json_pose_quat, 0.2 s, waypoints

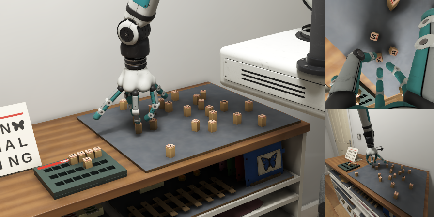R 583 140 913, 9 -5 -99, -99 6 -10, 33, tips 0 -25 147, 113 -36 129, 15 20 147, -14 20 147, -112 -37 129. Base. Camera -535 853 1444, 76 -54 -36, -59 -80 -4
{"arm": {"position": [0.583, 0.140, 0.913], "rotation": [0.017, -0.683, 0.729, -0.050], "gripper": 0.033, "thumb": [0.000, -0.025, 0.147], "index": [0.113, -0.036, 0.129], "middle": [0.015, 0.020, 0.147], "ring": [-0.014, 0.020, 0.147], "little": [-0.112, -0.037, 0.129]}, "base": [0.000, 0.000, 0.000]}

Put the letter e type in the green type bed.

{"arm": {"position": [0.584, 0.140, 0.907], "rotation": [0.017, -0.682, 0.729, -0.050], "gripper": 0.026, "thumb": [0.000, -0.020, 0.147], "index": [0.112, -0.037, 0.130], "middle": [0.012, 0.016, 0.147], "ring": [-0.011, 0.016, 0.147], "little": [-0.113, -0.036, 0.130]}}
